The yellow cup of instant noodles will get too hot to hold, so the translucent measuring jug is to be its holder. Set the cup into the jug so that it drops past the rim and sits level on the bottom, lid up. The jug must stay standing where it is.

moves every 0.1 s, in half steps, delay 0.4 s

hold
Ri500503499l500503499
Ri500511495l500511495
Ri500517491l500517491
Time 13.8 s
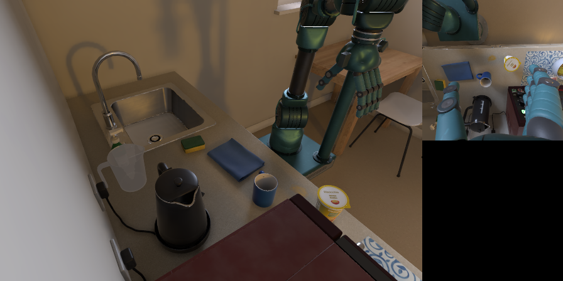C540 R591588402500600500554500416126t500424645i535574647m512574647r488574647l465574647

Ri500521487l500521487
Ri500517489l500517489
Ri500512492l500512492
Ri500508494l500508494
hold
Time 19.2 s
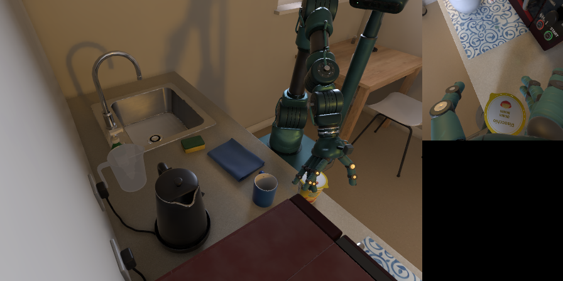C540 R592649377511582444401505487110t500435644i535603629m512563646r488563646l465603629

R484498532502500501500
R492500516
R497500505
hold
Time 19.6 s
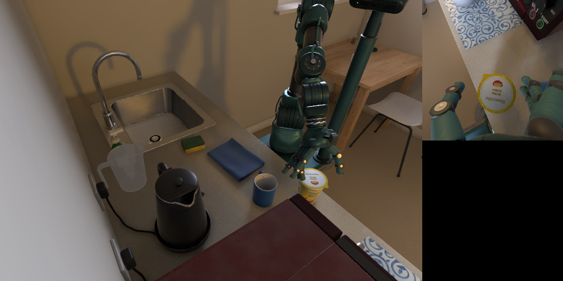C540 R586649389511582443401505487110t500435644i535603629m512563646r488563646l465603629

hold
R499518497t500504500m500496500r500496500
R499538494t500505500m500494500r500494500
R500548493t500505500
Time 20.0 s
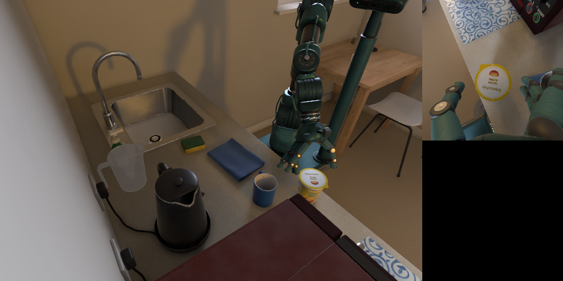C540 R584649393511582444401504487110t500435644i535603629m512563646r488563646l465603629

R500544493m500494500r500494500
R502532494m500494500r500494500
R501520496t500502500m500494500r500494500
R501510498t500503500m500494500r500494500
Rt500504500m500494500r500494500
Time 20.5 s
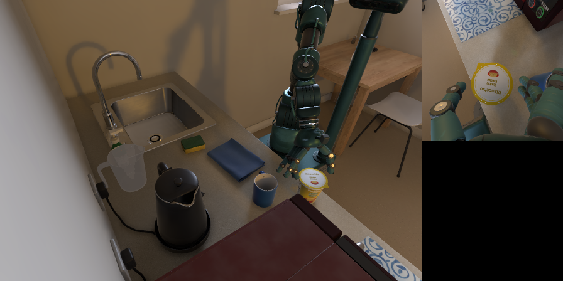C540 R583655392511582444401504487102t500439644i535603629m512558646r488558646l465603629

Rt500504500m500494500r500494500
Rt500505500m500494500r500494500
Rt500503500m500499500r500494500
Rt500500499r500494500
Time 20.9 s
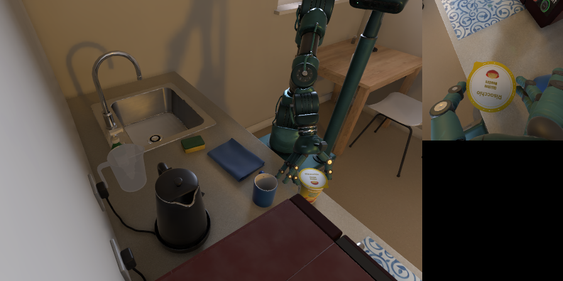C540 R584660391511582444401504487093t500441644i535603629m512552646r488552646l465603629

Rt500504500m500497500r500498500
Rt500508500i500496503m500494500r500496500l500496503
Rt500509501i500494505r500497500l500494505
Rt500510501i500494505m500493500r500494500l500494505
Rt500509501i500494505l500494505
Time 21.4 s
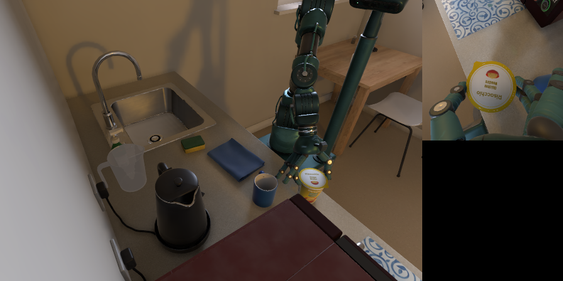C540 R584660391511582444401504487086t500442644i535603629m512548646r488545646l465603629

Ri500494505l500494505
Ri500493505l500493505
hold
hold
R498486499i500497502l500497502
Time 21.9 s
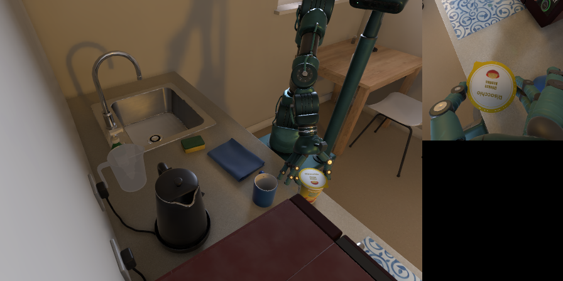C540 R584660391511582444401504487084t500444644i535596634m512547646r488545646l465596634

R496472499i500496502l500496502
R489460502
R481450504
R471436505500502500500i500497501l500497501
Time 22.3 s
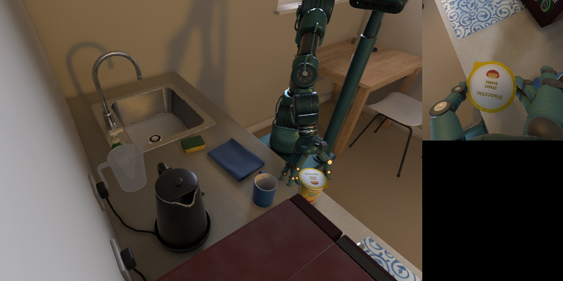C540 R584660391511582444401504487084t500444644i535589639m512547646r488545646l465589639

R461424505500506500500
R450414508500514500500
R441410510500524500500
R436416511499530502500
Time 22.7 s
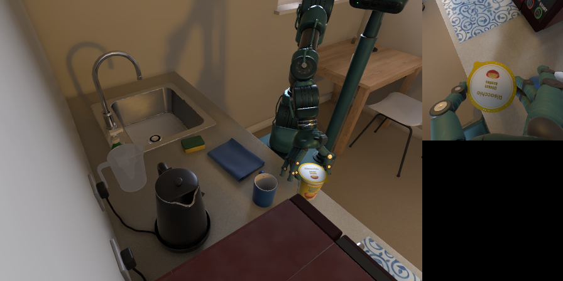C540 R581652392511582444401504487084t500444644i535585641m512547646r488545646l465585641

R429424511499534502500
R423436512499536502500
R423448512499538502500
R423460512499538502500
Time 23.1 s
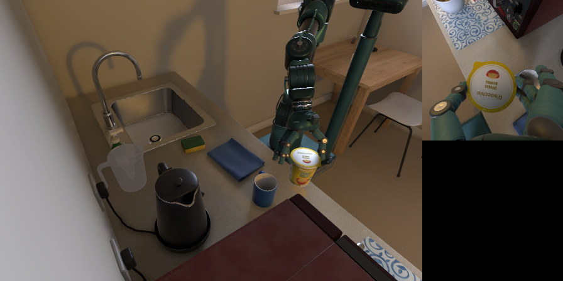C540 R571635393505582443400504497084t500444644i535583642m512547646r488545646l465583642

R423468512499536502500
R423478512499536502500
R425484513499538502500
R427490510501538503500
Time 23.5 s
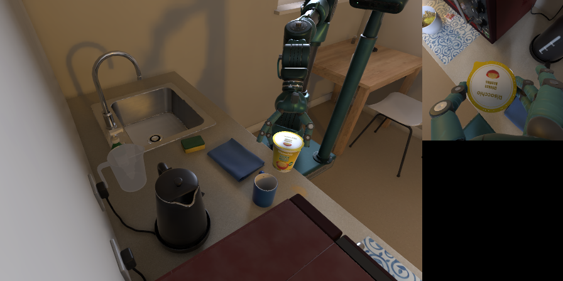C540 R555621396490581443403504523084t500444644i535583642m512547646r488545646l465583642

R426496511501536503500
R426498511498536503500
R427500510498538503500
R427500510501538503500
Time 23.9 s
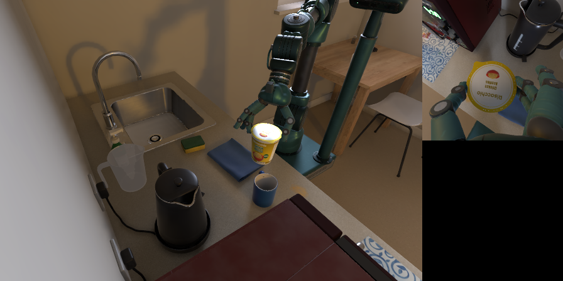C540 R539616399475581447412504548084t500444644i535583642m512547646r488545646l465583642

R427502510501538503500
R429502511499536502500
R427502510499536502500
R425502509501536503500
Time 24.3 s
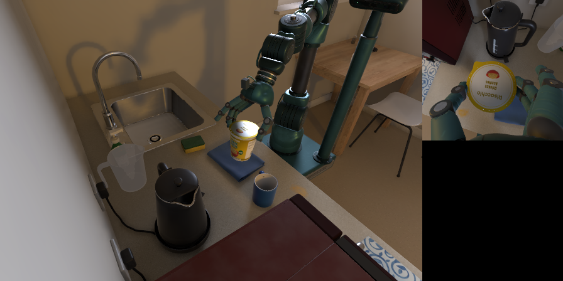C540 R523615402461580455428503569084t500444644i535583642m512547646r488545646l465583642

R425502509501538503500
R425500509499536502500
R421500511499536502500
R419502511499538504500
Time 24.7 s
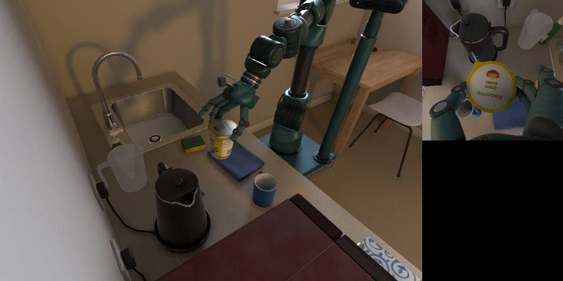C540 R507615404450580467449503586084t500444644i535583642m512547646r488545646l465583642

R416502512499538504500
R412500510499536502500
R407500511499536502500
R401502512501536503500
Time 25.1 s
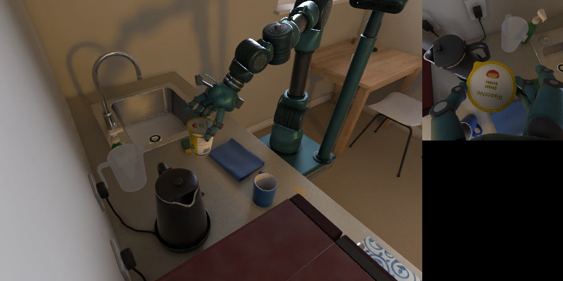C540 R491616407443580481473504596084t500444644i535583642m512547646r488545646l465583642

R398502514501536503500
R399502516501532503500
R410502513501526503500
R432502509499518502500
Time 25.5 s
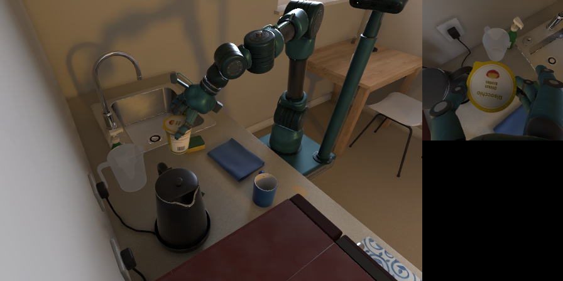C540 R473616410439579496499504600084t500444644i535583642m512547646r488545646l465583642

R452500507499510502500
R476498504501504503500
R492500502
hold
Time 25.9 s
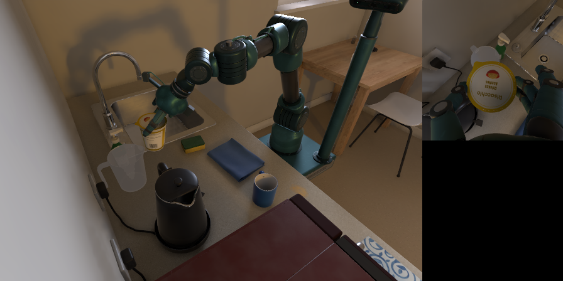C540 R452616413439578510522504598084t500444644i535583642m512547646r488545646l465583642

hold
hold
R486498496
R469500492
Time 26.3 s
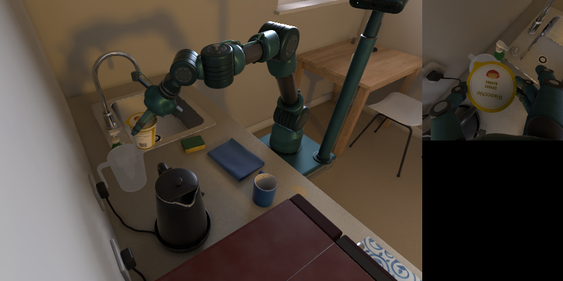C540 R446616414439578513526504596084t500444644i535583642m512547646r488545646l465583642

R448504485
R432506480
R428524479
R434542481499500497500
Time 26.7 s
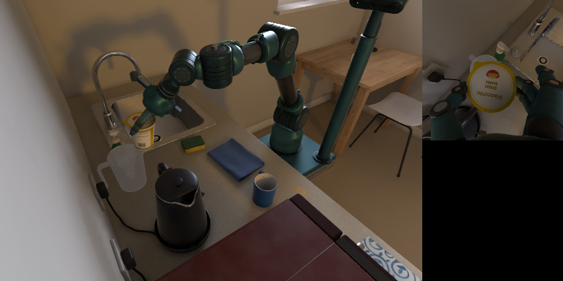C540 R444616413439578513526504596084t500444644i535583642m512547646r488545646l465583642

R452562486501500496500
R472576491500500493500
R488578497499500490500
R495574497499500490500
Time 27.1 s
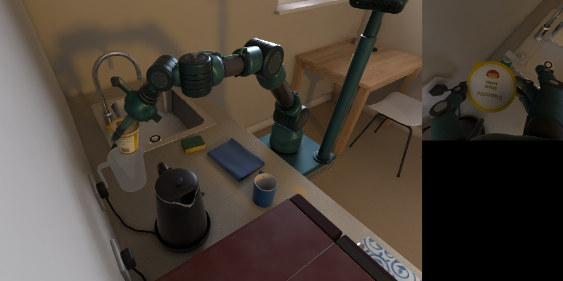C540 R430620410439578513526504596084t500444644i535583642m512547646r488545646l465583642

R498560496
R498546499499500497500
R499532502499500497500
R499522502
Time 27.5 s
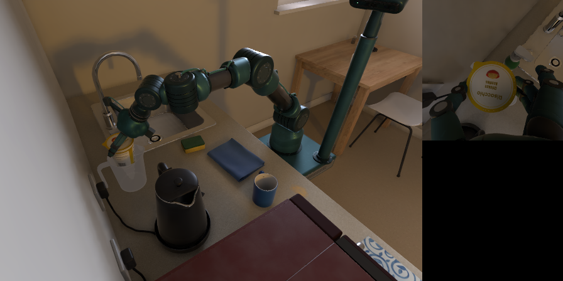C540 R425635408444582513527502596084t500444644i535583642m512547646r488545646l465583642

R502512501
R501504498
hold
R500500500
